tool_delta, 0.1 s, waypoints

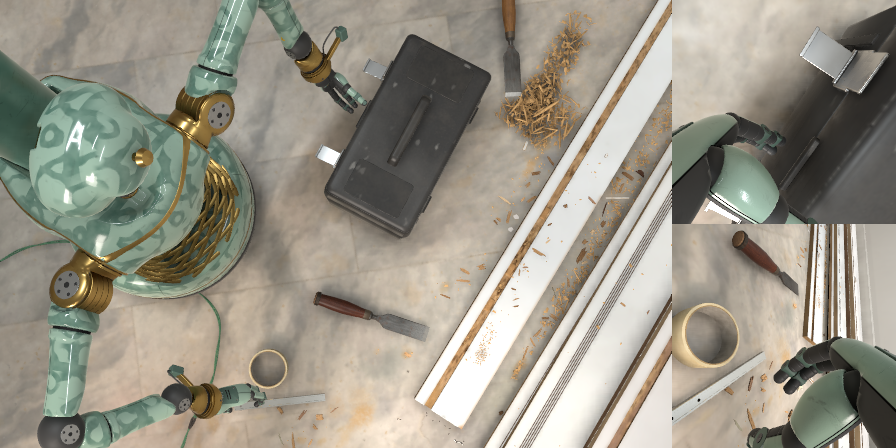R -200 1497 -185, 6 91 -41, 95 8 31, 44, tips 13 11 104, 20 68 106, 5 67 105. L 37 1477 445, 75 28 -60, 22 -96 -18, 81, tips 13 11 103, 20 -88 105, 5 -89 105. Camera 1644, -1 99 13, 100 1 0

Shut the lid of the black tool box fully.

R500500500500500500501t500499500i500500500m500501500 L495508468t500500500i500499500m500500500
